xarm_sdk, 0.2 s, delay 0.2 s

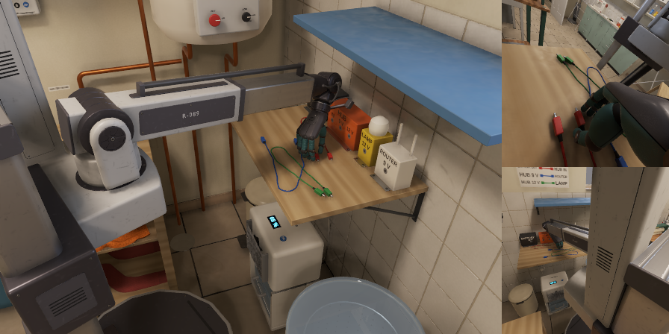R 666 -102 17, 7 -13 -99, -99 -14 -5, 34, tips 15 23 122, 21 72 123, 4 72 122, -13 73 120, -28 74 108. Base. Camera -157 -789 722, 51 64 -58, 77 -63 -2
arm.set_servo_cartesian([666.0, -101.7, 17.0, -177.1, -8.1, -82.1])
arm.set_gripper_position(309)
arm.move_thumb(14.9, 23.0, 122.1)
arm.move_index(20.9, 72.2, 122.8)
arm.move_middle(4.0, 71.6, 122.3)
arm.move_ring(-12.5, 72.8, 119.8)
arm.move_little(-27.7, 74.3, 107.7)
base.move(0.0, 0.0, 0.0)

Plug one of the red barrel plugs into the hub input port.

arm.set_servo_cartesian([667.3, -102.3, 17.2, -176.9, -8.1, -82.1])
arm.set_gripper_position(215)
arm.move_thumb(14.9, 30.0, 122.1)
arm.move_index(20.9, 66.2, 122.8)
arm.move_middle(4.0, 65.8, 123.2)
arm.move_ring(-12.5, 66.8, 119.8)
arm.move_little(-27.7, 68.3, 107.7)
base.move(0.0, -0.1, 0.0)
